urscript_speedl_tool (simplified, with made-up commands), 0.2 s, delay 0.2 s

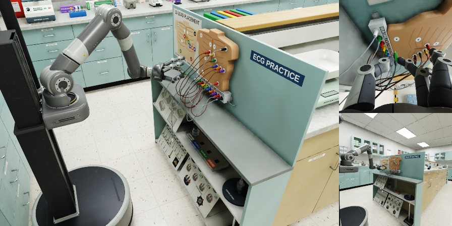R 54 655 1382, 99 5 -12, 2 -98 -21, 5, tips 0 -15 175, 30 95 176, 0 14 178, -30 98 175. Base. Camera 1580, -1 56 83, 100 2 0

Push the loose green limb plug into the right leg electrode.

speedl(in_tool([0.020, 0.006, 0.134, -0.01, 0.00, 0.01]), a=5)
rq_move(255)
set_thumb([0.000, 0.000, 0.000])
set_index([0.000, 0.000, 0.000])
set_middle([0.000, 0.000, 0.000])
set_ring([0.000, 0.000, 0.000])
set_base([0.000, 0.000, 0.00])
